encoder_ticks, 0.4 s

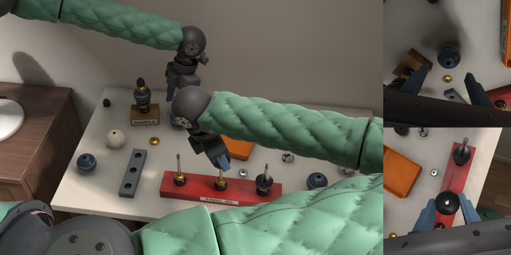R joints 93 63 -107 138 -115 93 -49, 553 -304 148, 20 -28 -94, -81 -59 0, 43. L joints 96 7 -115 80 108 -80 28, 776 -116 87, -20 17 -97, -63 -78 0, 70. Torso joints 713. Base. Camera -78 -430 913, 67 21 -71, 28 -96 -2
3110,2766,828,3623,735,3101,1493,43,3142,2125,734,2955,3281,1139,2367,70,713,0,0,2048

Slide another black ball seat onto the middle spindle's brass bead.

3055,2755,802,3604,665,3069,1509,34,3141,2125,734,2955,3281,1140,2368,70,714,0,0,2048
